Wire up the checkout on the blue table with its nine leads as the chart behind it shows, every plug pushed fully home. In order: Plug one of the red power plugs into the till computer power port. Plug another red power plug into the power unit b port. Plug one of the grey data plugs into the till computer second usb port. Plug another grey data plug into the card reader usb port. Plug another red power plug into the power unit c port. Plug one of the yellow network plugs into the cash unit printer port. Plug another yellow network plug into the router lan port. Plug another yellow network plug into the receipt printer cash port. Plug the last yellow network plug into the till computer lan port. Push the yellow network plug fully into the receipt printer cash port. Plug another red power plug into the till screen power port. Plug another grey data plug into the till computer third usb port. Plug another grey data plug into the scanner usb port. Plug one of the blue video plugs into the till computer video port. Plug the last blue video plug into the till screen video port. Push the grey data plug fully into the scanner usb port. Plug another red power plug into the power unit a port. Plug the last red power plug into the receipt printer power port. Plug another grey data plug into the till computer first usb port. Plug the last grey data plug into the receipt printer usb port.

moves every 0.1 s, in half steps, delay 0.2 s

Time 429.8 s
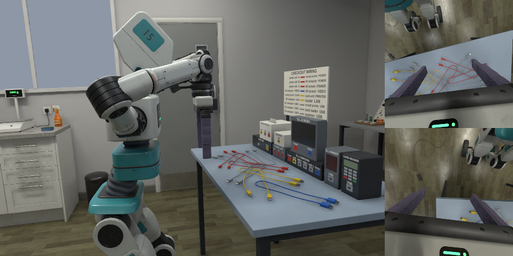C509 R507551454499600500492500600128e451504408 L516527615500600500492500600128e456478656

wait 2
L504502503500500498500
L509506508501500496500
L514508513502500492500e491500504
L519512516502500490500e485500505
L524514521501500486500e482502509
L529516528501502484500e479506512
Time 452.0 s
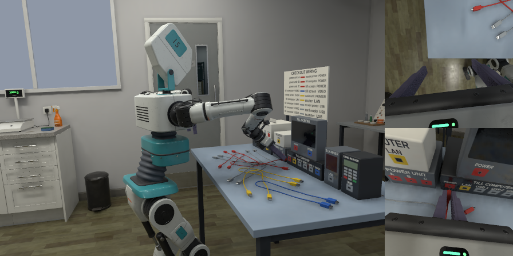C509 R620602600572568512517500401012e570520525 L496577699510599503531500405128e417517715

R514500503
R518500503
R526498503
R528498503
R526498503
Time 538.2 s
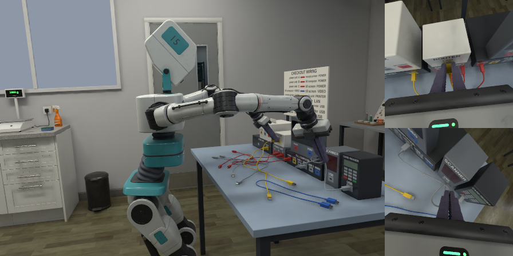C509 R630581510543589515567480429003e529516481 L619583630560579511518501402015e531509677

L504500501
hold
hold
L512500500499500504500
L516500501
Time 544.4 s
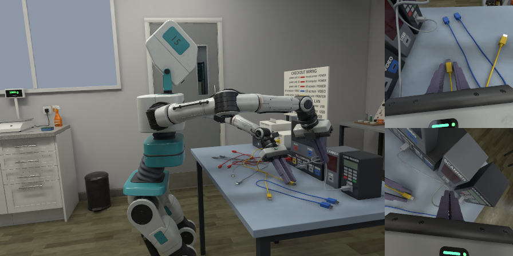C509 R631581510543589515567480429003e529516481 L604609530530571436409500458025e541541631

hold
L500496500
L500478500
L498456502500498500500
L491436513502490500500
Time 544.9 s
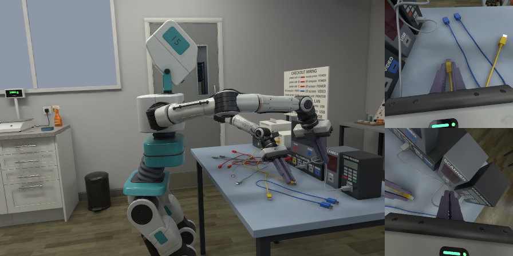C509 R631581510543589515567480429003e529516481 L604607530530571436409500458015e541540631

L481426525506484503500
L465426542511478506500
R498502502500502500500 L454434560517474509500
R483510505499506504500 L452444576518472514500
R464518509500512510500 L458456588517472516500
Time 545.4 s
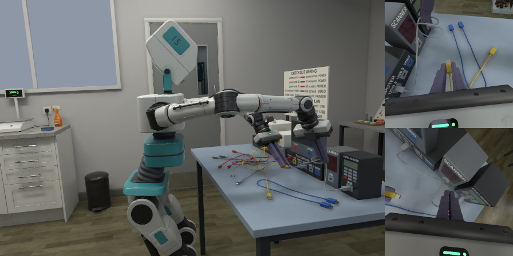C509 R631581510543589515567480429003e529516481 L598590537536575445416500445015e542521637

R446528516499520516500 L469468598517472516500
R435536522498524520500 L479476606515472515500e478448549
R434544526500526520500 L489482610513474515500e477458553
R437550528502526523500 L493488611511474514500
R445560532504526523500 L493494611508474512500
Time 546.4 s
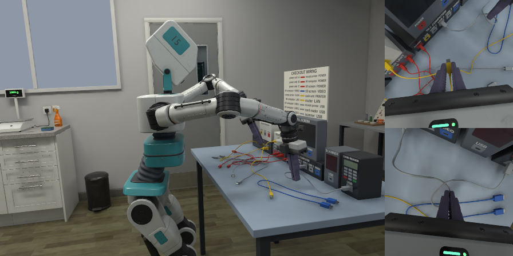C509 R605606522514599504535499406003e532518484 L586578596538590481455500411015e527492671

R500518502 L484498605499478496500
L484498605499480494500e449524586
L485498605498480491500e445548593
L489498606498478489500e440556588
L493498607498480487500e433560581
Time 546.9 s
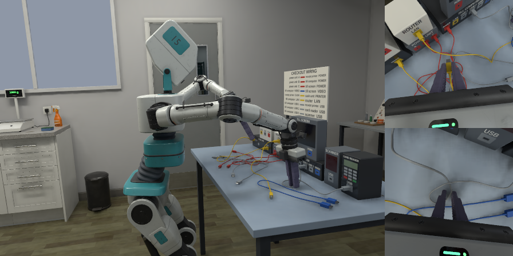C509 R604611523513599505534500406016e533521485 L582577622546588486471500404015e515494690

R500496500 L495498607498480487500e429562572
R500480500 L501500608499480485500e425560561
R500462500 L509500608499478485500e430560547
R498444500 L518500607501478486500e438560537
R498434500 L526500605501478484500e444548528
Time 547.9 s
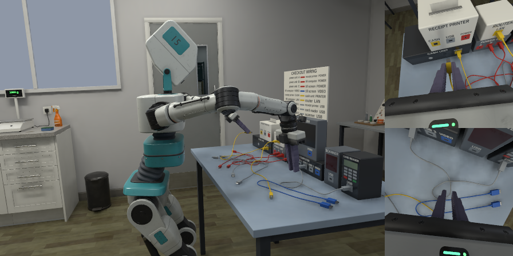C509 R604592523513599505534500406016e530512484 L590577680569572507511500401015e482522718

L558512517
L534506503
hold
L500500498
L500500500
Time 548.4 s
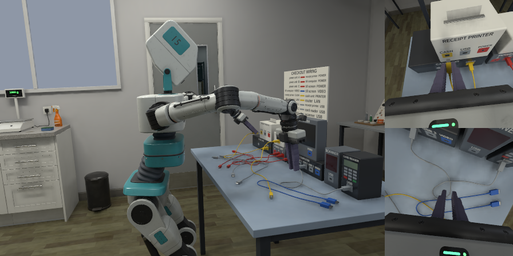C509 R604592523513599505534500406016e530512484 L603580687570571512517500402015e491520715

L502500500
L509500504499500506500
L517498505498498510500
L518498503e523484488
L512500500e514490492
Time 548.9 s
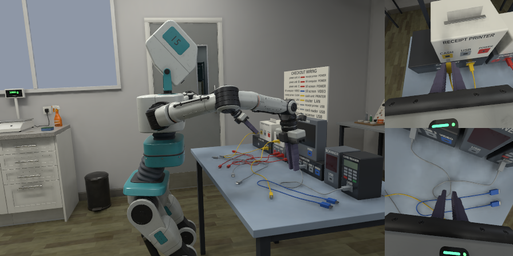C509 R604592523513599505534500406016e530512484 L605580688567573512518500402015e494518713

L512500502e511496494
L516500503e511496494
L522500502
L528502503
L524502503
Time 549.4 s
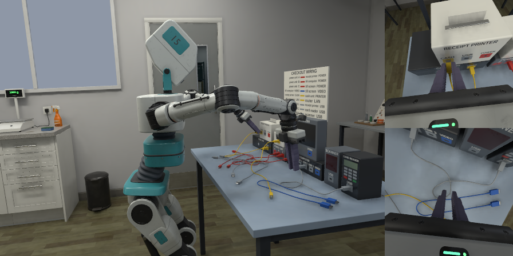C509 R604592523513599505534500406016e530512484 L608580688566574512518500402015e497516712

L520502504
L510502502
L502502500
L500500500
hold
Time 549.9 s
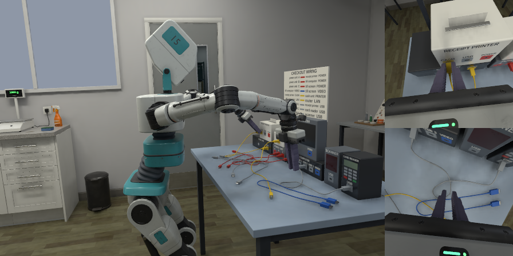C509 R604592523513599505534500406016e530512484 L609580688566574512518500402015e498516711

hold
L506500499500502498500
L510500500
L518500502500500498500
L524500503
L522500504
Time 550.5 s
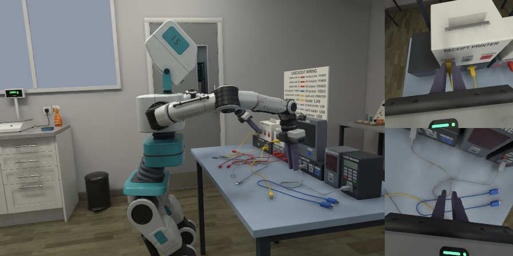C509 R604592523513599505534500406016e530512484 L609580688566574512518500402015e497517712

L518500503
L508500502
L496500499
L496500499
L496500497
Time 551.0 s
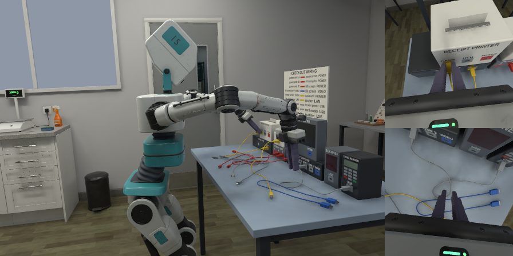C509 R604592523513599505534500406016e530512484 L610580688567573512518500402015e497517712

hold
L496500499
R500500500 L496500499500500500510
L496500497
hold
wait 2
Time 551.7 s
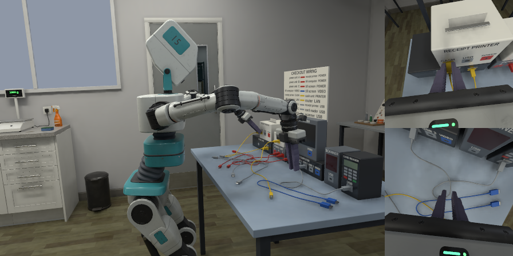C509 R604592523513599505534500406016e530512484 L610580688568572513518500402015e497517712

hold
R498500498500502500506 L496498501
R491500494500516500500 L480478498
R483498491500534500500 L459456492500502502500
R476496489500546500500e487478491 L436448483498508512500
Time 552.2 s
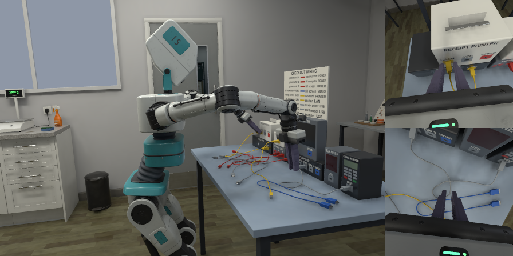C509 R603592522513599504529500404016e530511483 L607578688567573512518500402025e495517713

R472498486500550502500 L421454474497514524500e463486511
R470498486500554502500 L409470464498518530500
R470500486502556502500 L403484454497520534500
R468500486502556500500 L400498448499520535500
R469500484500556502500 L401504446499520535500
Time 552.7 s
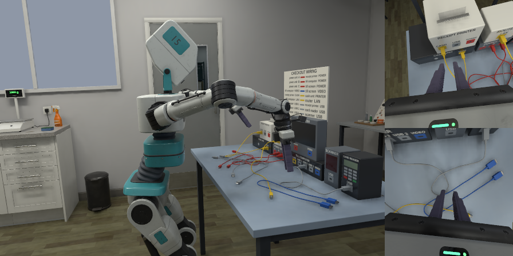C509 R596591519512599498481500402022e526506480 L586568680553585503505500400025e486516716

R470500486500556502500 L401506446501518535500
R470500488502556502500e491502486 L400506448503518535500e507480493
R468502488502556500500e489506482 L402514450503520535500e510480492
R468504486502556500500 L411522454504518531500e514484492
R470502488502556500500 L437540469503514525500
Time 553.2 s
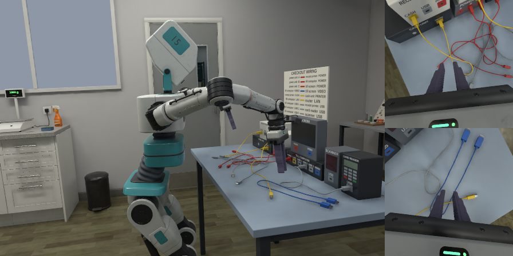C509 R588591515509599493437500422022e524505477 L562569666527596497489501401025e485514716

R468504488502556502500 L465552483502510519500
R468506488502556502500e491506486 L485536493502506511500
R470508488502556500500e489514482
R471512490502556500500e492512486
R475518491502554500500 L500500500
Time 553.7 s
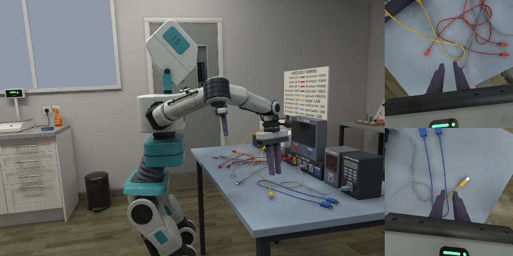C509 R579593511503600491405501470022e520506472 L550578660511599498479501402025e489512714

R481522494502552500500
R487526495502548500500
R492530498500536500500
R498530500500524500500
R500520500500512500500
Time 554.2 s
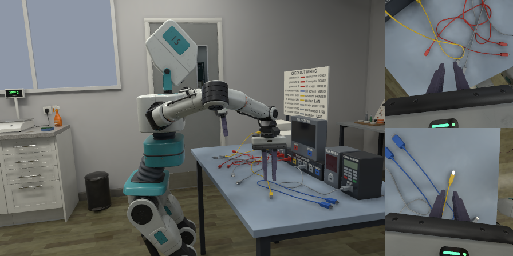C509 R574598509499600491401500513022e519508470 L550578660511599498479500402025e489512714

hold
hold
hold
R504520503500502500497
R506542503500504500497
R506544503
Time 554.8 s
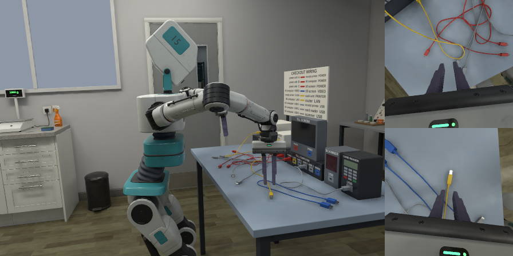C509 R574602510499600491402501521022e521510471 L550578660511599498479500402025e489512714

R504532503500502500500
R502516500
R502506500500502500481
hold
hold
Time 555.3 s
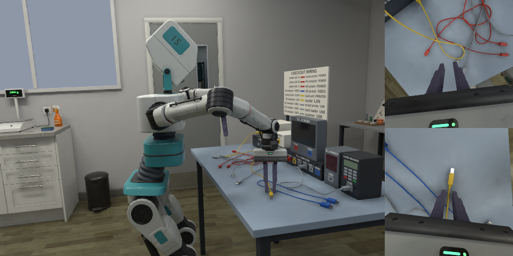C509 R575611510498600491403500524009e523513473 L550578660511599498479500402025e489512714

hold
R500496500
R500478500
R498456500500496500500
R500444500500484500500
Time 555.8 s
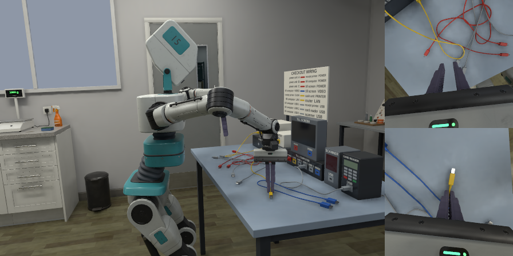C509 R575611510498600491403500524003e523513473 L550578660511599498479500402025e489512714

R502438502500468500500e487474495
R504432513500454502500e489468502
R507428526500448502500e496470509
R514436545500444500500e508476520
R519450561500442500500e518480532
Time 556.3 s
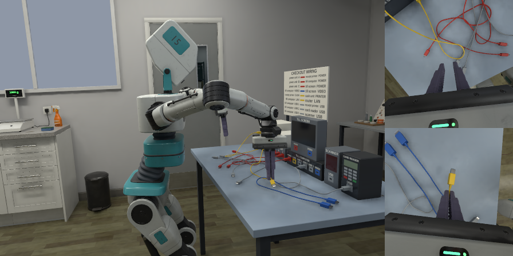C509 R576593512500600491400500496003e520505472 L550578660511599498479500402025e489512714

R520468573500442502500
R521480580500444500500
R523486582500444500500
R525488582500442500500
R522490584500442500500
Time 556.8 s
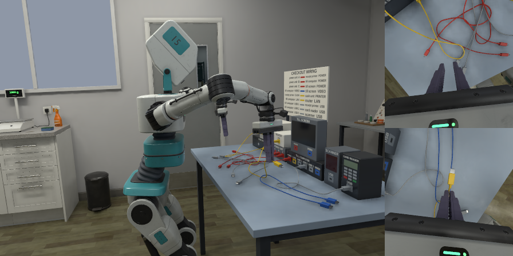C509 R580583528504600492414500449003e525502481 L550578660511599498479500402025e489513714

R522490584500442498500
R525496582500442498500
R525504582500442500500
R525518580500442500500
R526530576500442498500
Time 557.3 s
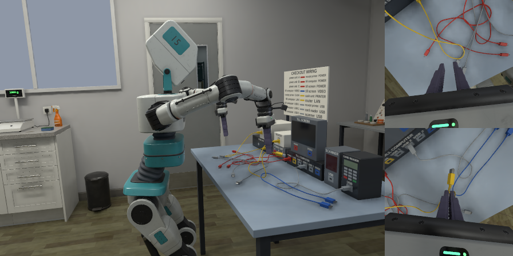C509 R587581554508600496459499409003e535504501 L550578660511599498479501402025e489512714

R526544566502444498500
R524552556502446500500
R520554543500450500500
R514552531500460498500
R507548518500478498500
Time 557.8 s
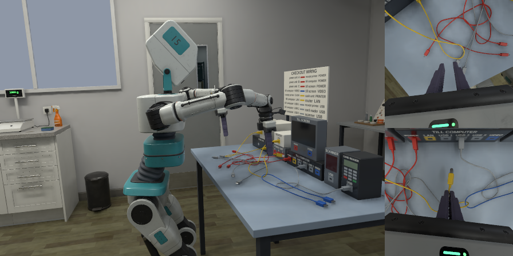C509 R593590571508600501506500400003e540513513 L550578660511599498479501402025e489513714

R503542507500492500500 L500500500
R502524502
R500508500
R500500500
hold
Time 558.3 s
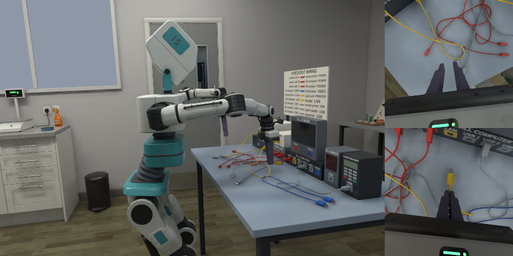C509 R595602576508600502526500403003e542520518 L550578660511599498479500402025e489513714

hold
hold
R500518502
R499534504e501510506
R499538504
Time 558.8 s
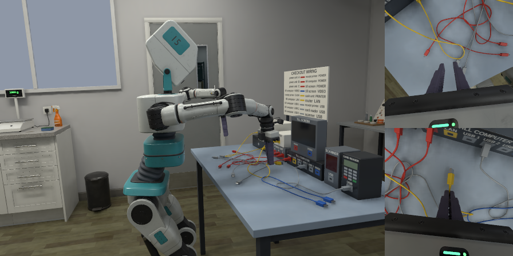C509 R595602576508600502526500403003e542521518 L550578660511599498479500402025e489513714

R499528504
R499518506
R498508512
R497504516
R497504518
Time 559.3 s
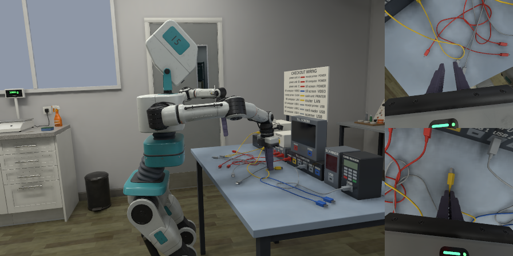C509 R594610577508600502526500403003e542524520 L550578660511599498479500402025e489512714

R497504516
R497504514
hold
hold
hold
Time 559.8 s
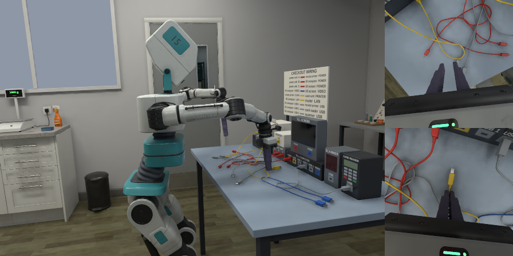C509 R593611581508600502526500403003e542524523 L550578660511599498479500402025e489512714

R502484492
R501470484
R503476472
R505490466
R505496476
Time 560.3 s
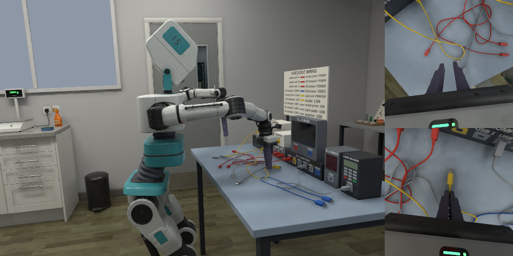C509 R594607579508600502526500403003e542522520 L550578660511599498479500402025e489512714

hold
hold
R500500500
hold
hold
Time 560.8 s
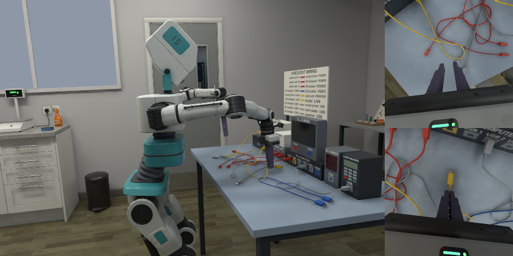C509 R594606575508600502526500403003e542521517 L550578660511599498479500402025e489512714

R495478503 L503502482493488513500
R491456504 L507506465487476524500
R487436506 L509506453480468527500
R482422509 L510506447474462528500
R484420509 L514506442470460527500
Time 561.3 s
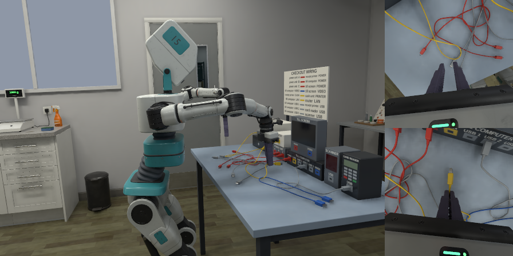C509 R593601575508600502526500403003e542519517 L551578656502600494488494401025e494510712

R486430508 L516504438467460524500e523504488
R489446506 L518502438464460519500
R489458506 L520502439461460513500
R493478503 L522502439458460508500
L524502438458462504500
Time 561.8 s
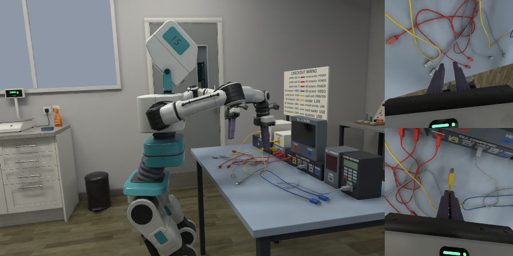C509 R590582577508600502526500403003e540509516 L555580640487592463529468410025e502511708

R502500500 L528500438458462498500
L530498441459460492500
L529498445460458486500
L531498445461460480500
L535498446464460477500
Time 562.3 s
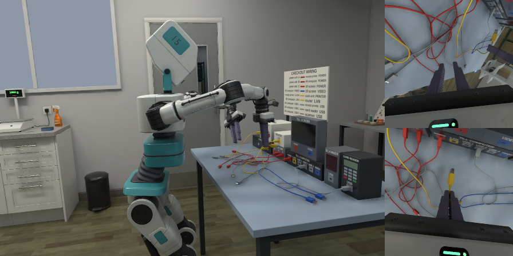C509 R589579578508600502526500403003e539507516 L563580622510567426559436450025e494522714

L535496448467460471500
L534496452472460468500
L533496456476460465500
L533494456481460462500e545544478
L533492456486460458500
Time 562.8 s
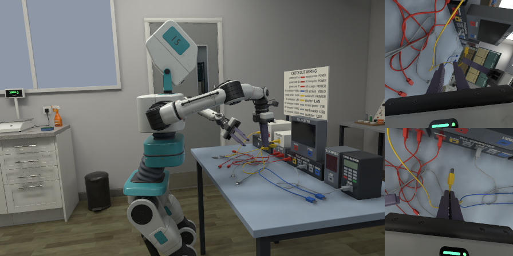C509 R589579578508600502526500403003e539507516 L573580608552535422550414494025e494531714

L530496461490462459500
L527494465495466462500
L525496464498474471500
L525500464500482482500
L523502466500490492500
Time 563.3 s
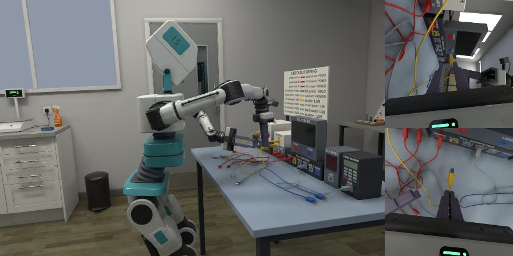C509 R589579578508600502526500403003e539507516 L582579597582504444515402515025e513547701

L520502469500496498500
L512502480
hold
hold
hold
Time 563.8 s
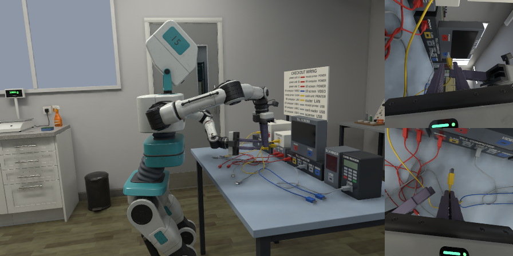C509 R589579578508600502526500403003e539507516 L587579590586499449508402515025e519551693

hold
L525496495506502509500e513470498
L547494489513504517500e524446492
L549494477519504516500
L541500469520504512500
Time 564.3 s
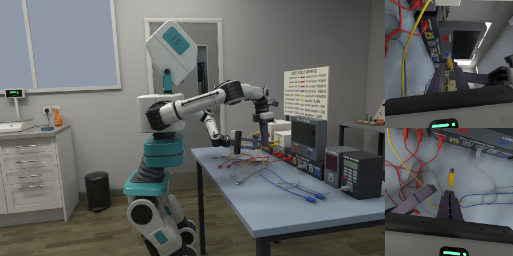C509 R589579578508600502526500403003e539507516 L591578589585505448513402512025e520548693

L529502469513502507500
L518502473
L507500483
hold
hold
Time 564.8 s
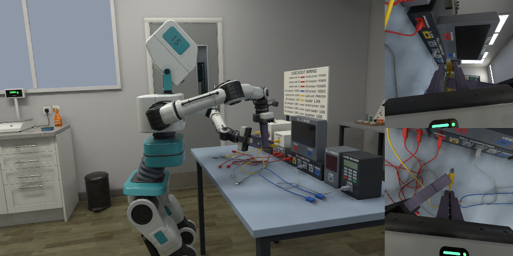C509 R589579578508600502526500403003e539507516 L600579582584517448520402501025e528539686

L500500502500500500475
hold
hold
hold
hold
hold
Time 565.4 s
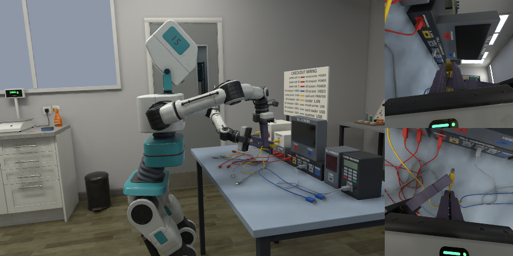C509 R589579578508600502526500403003e539507516 L600579582584517448520402501015e528539685

R500500500500500500515
hold
hold
hold
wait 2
R498496500
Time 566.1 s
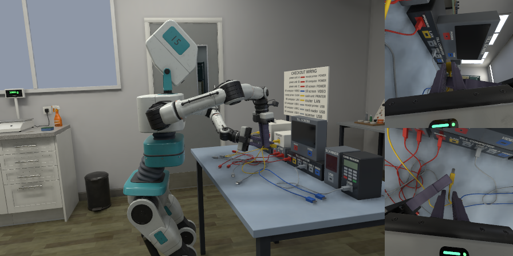C509 R589579578508600502526500403018e539507516 L600579582584517448520402501015e528539685

R496476497
R491454492
R478446467
R465452440500502500500 L500500500502500500500
R455470418 L505506497514502503500
R449488408500502500500e460482401 L509512496528504503500
